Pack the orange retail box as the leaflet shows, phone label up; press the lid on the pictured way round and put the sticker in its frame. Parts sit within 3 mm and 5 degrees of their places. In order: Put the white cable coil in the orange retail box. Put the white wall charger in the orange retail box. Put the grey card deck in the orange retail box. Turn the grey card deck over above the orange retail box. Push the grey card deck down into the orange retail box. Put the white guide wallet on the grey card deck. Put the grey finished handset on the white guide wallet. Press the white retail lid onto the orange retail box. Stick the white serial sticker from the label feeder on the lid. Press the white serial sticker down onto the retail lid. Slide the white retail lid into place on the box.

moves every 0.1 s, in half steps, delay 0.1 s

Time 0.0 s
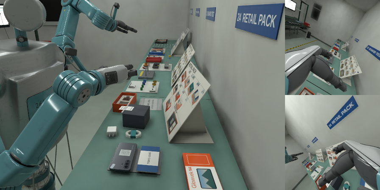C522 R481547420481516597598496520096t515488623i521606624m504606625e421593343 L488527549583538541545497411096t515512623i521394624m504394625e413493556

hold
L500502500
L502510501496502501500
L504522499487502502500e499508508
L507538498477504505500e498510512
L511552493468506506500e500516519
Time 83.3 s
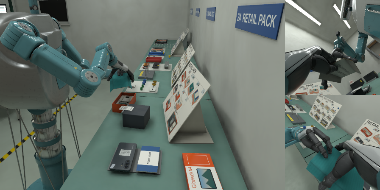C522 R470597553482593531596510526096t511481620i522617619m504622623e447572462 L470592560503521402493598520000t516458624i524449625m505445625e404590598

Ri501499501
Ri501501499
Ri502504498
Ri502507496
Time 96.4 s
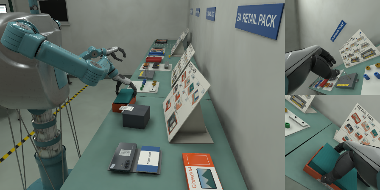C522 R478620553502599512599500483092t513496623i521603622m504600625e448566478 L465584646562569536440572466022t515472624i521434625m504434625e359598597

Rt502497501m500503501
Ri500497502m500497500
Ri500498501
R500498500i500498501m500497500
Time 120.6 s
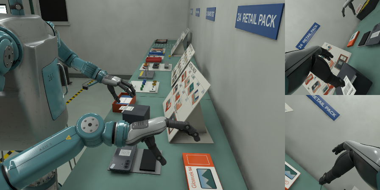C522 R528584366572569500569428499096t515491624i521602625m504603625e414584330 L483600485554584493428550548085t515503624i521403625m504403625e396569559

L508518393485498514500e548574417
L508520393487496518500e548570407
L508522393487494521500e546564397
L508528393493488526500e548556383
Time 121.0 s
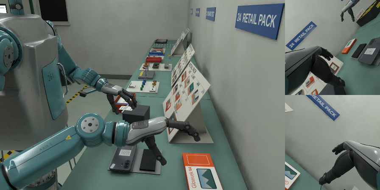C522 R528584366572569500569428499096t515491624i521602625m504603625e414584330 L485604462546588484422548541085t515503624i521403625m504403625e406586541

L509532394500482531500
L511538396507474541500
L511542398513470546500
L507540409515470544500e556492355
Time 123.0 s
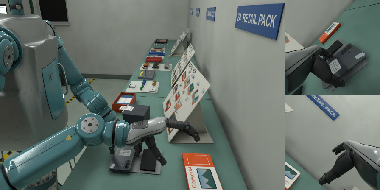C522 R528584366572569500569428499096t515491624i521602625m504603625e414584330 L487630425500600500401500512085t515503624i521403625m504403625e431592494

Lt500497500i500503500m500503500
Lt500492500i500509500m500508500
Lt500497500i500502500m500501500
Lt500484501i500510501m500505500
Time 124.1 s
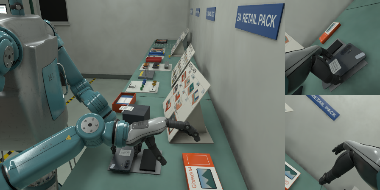C522 R528584366572569500569428499096t515491624i521602625m504603625e414584330 L487630425500600500401500512069t515495625i521410626m504410625e431592494

L500484500t502467496i499521499m500511500
L500466500t502470496i500520499m500510499
L500448500t502472497i500518499m500509499e520488501
L500436503t501473497e535478509
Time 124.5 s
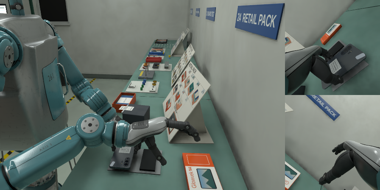C522 R528584366572569500569428499096t515491624i521602625m504603625e414584330 L487626425500600500401500512070t515495625i521410626m504410625e432592494

L500430516499496502500t501474498i499517500e532480515
L500428534495490503500t501475498m500508500e520488520
L497436561493484505500t501476498i500516500
L497448587493480508500t501474498i500517500
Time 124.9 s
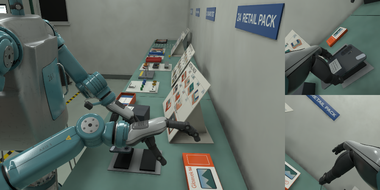C522 R528584366572569500569428499096t515491624i521602625m504603625e414584330 L487611430499600497400499507070t515495625i521410626m504409625e438588497

L496460600493480508500t501472497i500519499m500509499
L495468604495482506500e494492577
L494476605496486507500t502471497i499520499m500510499e498482591
L497480608498490509500e488482590
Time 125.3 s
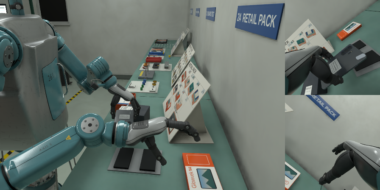C522 R528584366572569500569428499096t515491624i521602625m504603625e414584330 L485602451495600492400495494070t515495624i521410626m504410625e436588510

L497486608499494507500e475486584
L494488608499494507500e466486582
L494492608499496507500t502472497i500518499e459482581
L495494607500498506500e455476580
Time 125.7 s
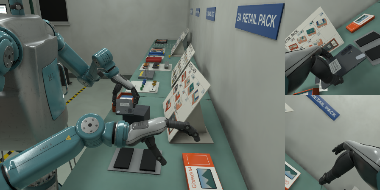C522 R528585366572569500569428499096t515491624i521602625m504603625e414584330 L483599474490599490401489489070t515495625i521410626m504410625e430585528

L495496607502500507500e452470577
L495498607503500505500e448464576
L495500607503502503500
L494502605504504501500t501473498m500509500
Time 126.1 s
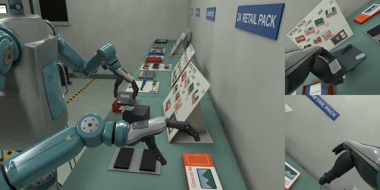C522 R528584366572569500569428499096t515491624i521602625m504603625e414584330 L482599497487599491402486489070t515495625i521410626m504410625e419578545

L494506605506506500500
L494508605507508498500e433456550
L492512604510510495500
L492518601515514492500t501470497i500519499
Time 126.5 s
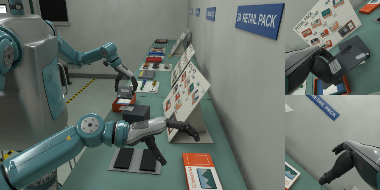C522 R528584366572569500569428499096t515491624i521602625m504603625e414584330 L480601520487599496401487494070t515495625i521410626m504410625e405569559

L492528598522522487500t501469496i500520499m501510499
L491534593524526484500t502468496
L492534580523526483500m500510499
L493528563520524486500i499520499
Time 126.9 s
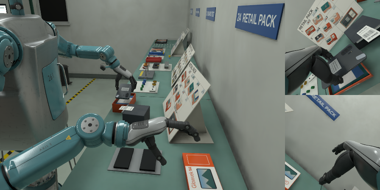C522 R528584366572569500569428499096t515491624i521602625m504603625e414584330 L478607542497599513400496509070t515495625i522410626m505410625e391555567

L497516534512514492500
L501504511
Lt502470496
hold
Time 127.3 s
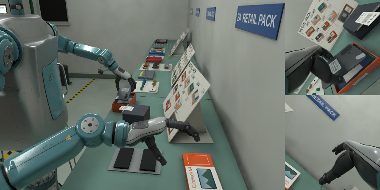C522 R528584366572569500569428499096t515491624i521602625m504603625e414584330 L478610548504598520402500518070t515495625i521410626m504410625e386548569

hold
Lt502471497i499519499m500509499
L498508499497500500500t502473498i499517500
L496524499493498502500t502475498m500508499
L496532499493498502500i500516499
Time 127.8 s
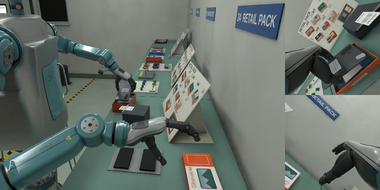C522 R528584366572569500569428499096t515491624i521602625m504603625e414584330 L478612548503598519401500517070t515495624i521410626m504410625e386549569

L500528500t501475498
L501522498
L501518498
L500512500t500476499i499515500m500507500
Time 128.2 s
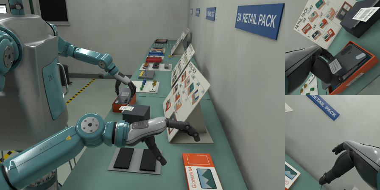C522 R528584366572569500569428499096t515491624i521602625m504603625e414584330 L477618548502599517401500517070t516495624i521410625m504410625e386553567

hold
Lt500477499
Lt501473498i500517500m500508500
Lt502468496i500521499m500510499
L500500500t501484499i500511500m500505499
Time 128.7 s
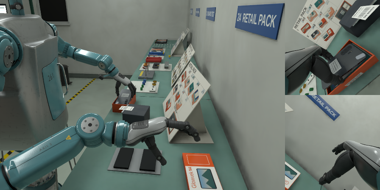C522 R528584366572569500569428499096t515491624i521602625m504603625e414584330 L477619548503599517401500517070t515495625i521410625m504409625e385554567

Lt500501500i499500500m500501500
Li500499500m500499500
Lt500501500i500498500m500498500
Lt500501500i500498500m500497500
Lt500502500i500497500m500497500
Lm500498500
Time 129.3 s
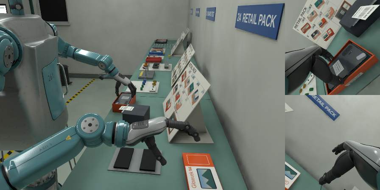C522 R528584366572569500569428499096t515491624i521602625m504603625e414584330 L477619548503599517401500517075t515498625i521408625m504408625e385554567

Lt500502500
L500494500
L500484500
L500468500
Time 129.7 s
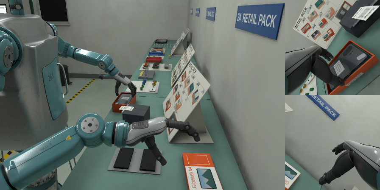C522 R528584366572569500569428499096t515491624i521602625m504603625e414584330 L477618548503599517401500517080t515500624i521406625m504406625e386554567

L500452500
L500444500
L499448502
L500462500
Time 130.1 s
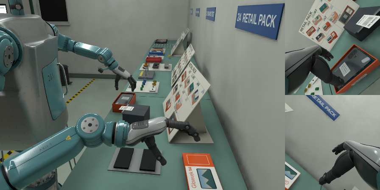C522 R528584366572569500569428499096t515491624i521602625m504603625e414584330 L477608548503599517401500517080t515500624i521406625m504406625e386546569

L500482500
hold
L500500500
hold
Rt500499500i500502500
Rt501493498i500510496m500505498
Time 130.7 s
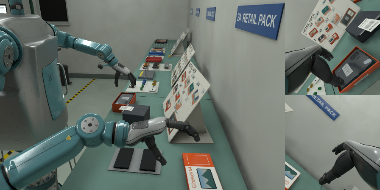C522 R528584366572569500569428499096t515491624i521602625m504603625e414584330 L477604548503599517401500517080t515500624i521406625m504406625e386541571

Rt500484492i500518490m500515493
Rt501477486i500523485m500519489
Rt500479485i500515488m500519488
Rt499488490i500511490m500513491
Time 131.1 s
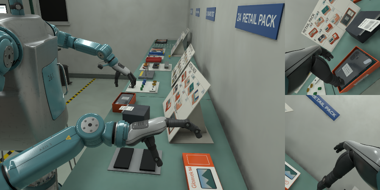C522 R528584366572569500569428499096t515477618i521618617m504615619e414584330 L477604548503599517401500517080t515500624i521406625m504406625e386541571

Rt500495494m500509493
hold
hold
R517510520501500514500t500505505i500495505m501493506 L513484485498498490500
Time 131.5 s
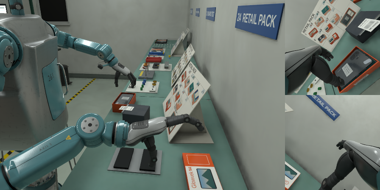C522 R528584366572569500569428499096t515464607i521629607m504629609e414584330 L477604548503599517401500517080t515500624i521406625m504406625e386542571

R537524540502502528500t500512510i500489510m501489510 L526468470494498479500
R551538552501502538500i500489509m500488509 L539458457494496471500
R554548560503502542500t500509507i500489508m500495504 L546456450493494465500
R553552561502502544500t500506504m500494504 L550456442490494462500
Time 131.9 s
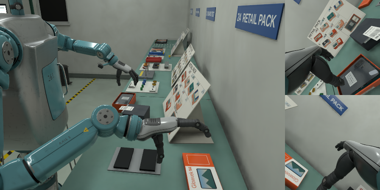C522 R534590373559581500581441498096t515473614i521621615m504620617e428584332 L483598542515598514402513514080t515500624i521406625m504406625e386548569

R551558560500500543500t500504502 L551460441489494461500
R551562557502500541500t500499500i500498501m500498501 L553464438488494458500
R551566554501502538500t500506502i500489504m500494502 L553468438488494458500
R549568553501502535500t500497498i500499500m500499500 L555476436487496457500
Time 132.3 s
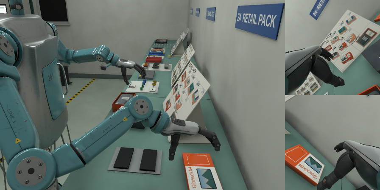C522 R544603386530595499595470497096t515479618i521614619m504615621e448583346 L495589530542590509409541508080t515500624i521406625m504406625e389567560

R545570549503502534500t500502500i500501500 L555482436487496457500
R536562541502500528500t500510503i500497501m500497501 L548490444489496464500
R528550532500500521500t500499500i500503499m500501500 L538496456491496471500
R517530517501502511500t500501500i500499500m500499500 L521500476493498484500
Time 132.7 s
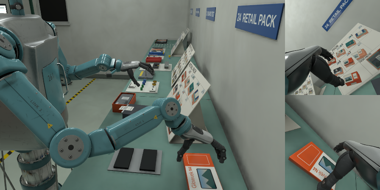C522 R552618397505600500600495496096t515482619i521611621m504613621e462580362 L508584516566575503425566500080t515500625i521406625m504406625e393587541

Rt500495498i500505498m500503499
hold
hold
L500500500
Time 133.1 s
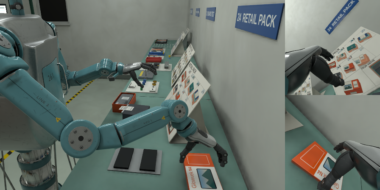C522 R554621399500600500600500495096t515481619i521613620m504614621e465578367 L511584513572570502430572497080t515500625i521406625m504406625e394591535

R500500500
R500510500
R500528500
R502540501
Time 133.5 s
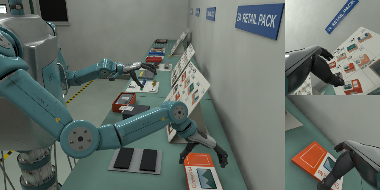C522 R554623399500600500600500495096t516480619i521614619m504614621e465578367 L511584513572570502430572497080t515500625i521406625m504406625e394591535

R502538501
R500532500
R500528500
R500522500
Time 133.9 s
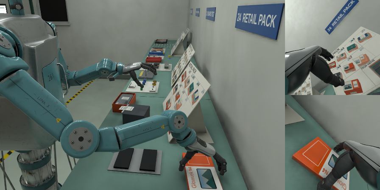C522 R555631399500600500600500495096t516480619i521614619m504614621e464579368 L511584513572570502430572497080t515500625i521406625m504406625e394591535

hold
hold
hold
Rt500505503i500495503m500495503
Rt500510506i500490506m500489505
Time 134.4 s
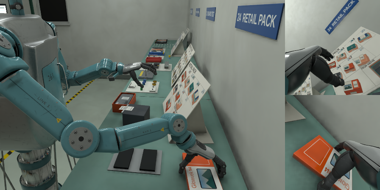C522 R555633399500600500600500495096t516480619i521614619m504614621e464579369 L511584513572570502430572497080t515500625i521406625m504406625e394591535

Rt500511505i500488505m500488504
Rt500511503i500488503m500489502
Rt500504502i500499501m500502500
R500502500500498500500t500511503i500496501m500501500
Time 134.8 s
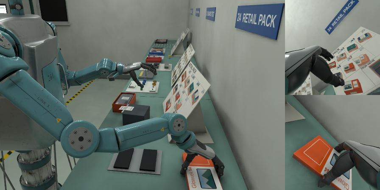C522 R555632399500600500600500495096t515487622i521605624m504603625e464579369 L511584513572570502430572497080t515500625i521406625m504406625e394591535

Rt500518504i500491503m500498501
Rt500521504i500485504m500495500
Rm500496500
Rt500514504i500491503m500500499
Rt500513503i500492502m500501500
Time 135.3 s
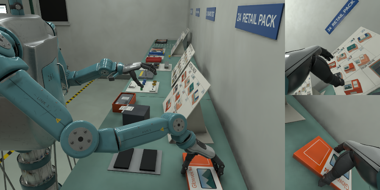C522 R555632399501600500600499496096t515487623i521607624m504602625e464579369 L511584513572570502430572497080t515500625i521406625m504406625e394591535

hold
R498498499t500508502i500497500m500503500
R498482499
R497460500
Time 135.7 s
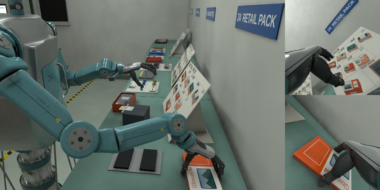C522 R555632399501600500600499496096t515487622i521607624m504604625e464580369 L511584513572570502430572497080t515500625i521406625m504406625e394591535

R497440503500498500500
R488436511500486500500t501508503i500497501
R475444523500468500500t501510503i500496501m500499500
R464456532499458502500t501511503e496494465
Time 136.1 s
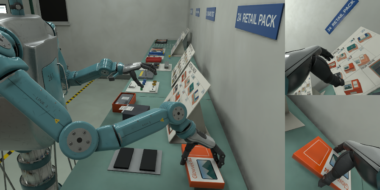C522 R553621400501600500600499500096t515486622i521606624m504606625e464579366 L511584513572570502430572497080t515500625i521406625m504406625e394591535

R460468537499452502500t500513503i500495501m500498500
R460474537502450501500t500514503i500493502m500495501
R457478537502450501500t500513502i500493501m500492501
R460478534500452500500t500498499i500505498m500497500
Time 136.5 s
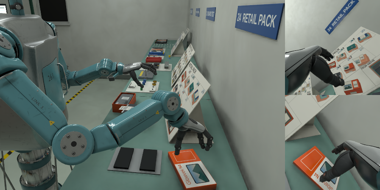C522 R545613407501600500594499533088t515498625i521597627m504604625e463578359 L511584513572570502430572497080t515500625i521406625m504406625e394591535

R476488522500470500500t500496499i500505498m500496500
R492496509502490501500
R500500503
hold
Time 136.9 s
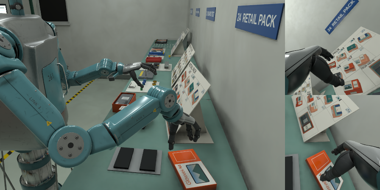C522 R539610412501600500584499554084t516498625i521595627m504598625e463577356 L511584513572570502430572497080t515500625i521406625m504406625e394591535

R500500500t500496499i501505498m500504500
R502506494500508500500t500490498i501511497m500509500
R510514485500518500500t500485495i501516494m500514497
R514518483500524500500t500486494i500516493m500513495
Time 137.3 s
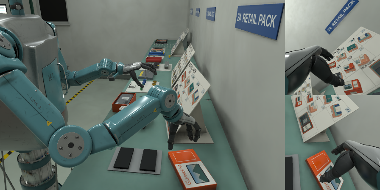C522 R540610411501600500586500552091t515494624i521597627m504601625e463577356 L511584513572570502430572497080t515500625i521406625m504406625e394591535

R513520485500522500500i500511495m500509496
R513522485500522500500i500507496
R514526483500522500500i500505496
R514532483500524500500i500504497
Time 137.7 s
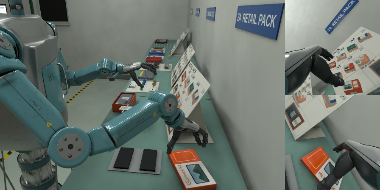C522 R543615408500600500593500537096t515480619i521610623m504614621e462579358 L511584513572570502430572497080t515500625i521406625m504406625e394591535

R516536482500526500500
R510526485500520500500
hold
R500502500
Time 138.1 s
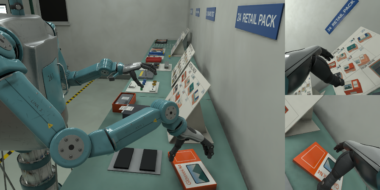C522 R546621404500600500598500520096t515480618i521613620m504614621e461581361 L511584513572570502430572497080t515500625i521406625m504406625e394591535

hold
hold
R501514498
R503532500
R502538501497500500500
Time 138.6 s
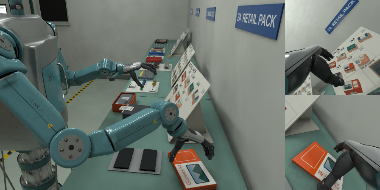C522 R546623404500600500598500520096t516480618i521613620m504614621e460581361 L511584513572570502430572497080t515500625i521406625m504406625e394591535

R500534500
R501530498500500500500
R500528500
R500520500
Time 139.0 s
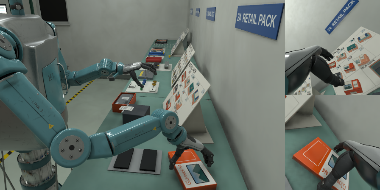C522 R546630404500600499598500520096t516480618i521613620m504614621e460582363 L511584513572570502430572497080t515500625i521406625m504406625e394591535

hold
hold
Ri500499501m500498501
Rt500505503i500494504m500493504
Rt500510505i500488505m500488504
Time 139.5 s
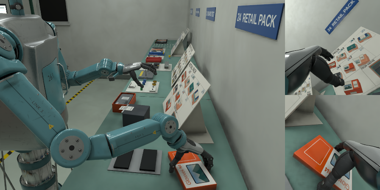C522 R546633404500600499598500520096t516480618i521613620m504614621e459583363 L511584513572570502430572497080t515500625i521406625m504406625e394591535

Rt500510505i500486505m500488503
Rt500510504i500499501m500489501
Rt500504501i500500501m500503500
Rt500512502i500494502m500503500
